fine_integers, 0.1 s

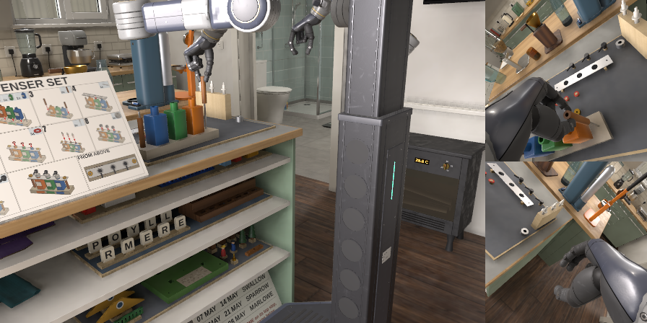R 388 -375 1146, 0 0 -100, 97 26 0, 34, tips 15 22 124, 24 72 126, 6 71 125, -10 40 66, -21 39 59. L 461 55 1089, 0 0 -100, -98 -18 0, 4, tips 15 -33 124, 16 -57 125, 6 -45 63, -10 -42 56, -22 -42 51. Base. Camera -580 916 1247, 67 -67 -32, -71 -70 -3
38751,-37548,114599,-19103,-24920,-29,3427,1494,2222,12417,2368,7158,12561,622,7139,12520,-993,4007,6575,-2109,3935,5910,46093,5500,108891,-24100,20138,66,373,1509,-3259,12368,1592,-5722,12509,634,-4544,6306,-1046,-4203,5623,-2218,-4163,5119,0,0,0

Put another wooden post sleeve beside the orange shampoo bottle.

38762,-37539,114598,-19103,-24919,-30,3444,1506,2228,12418,2365,7164,12559,620,7145,12517,-999,3998,6573,-2149,3933,5849,46078,5547,108509,-24102,20139,67,0,1693,-4567,11978,1794,-4523,12035,629,-4540,6289,-1005,-4155,5669,-2179,-4165,5103,-21,-9,0
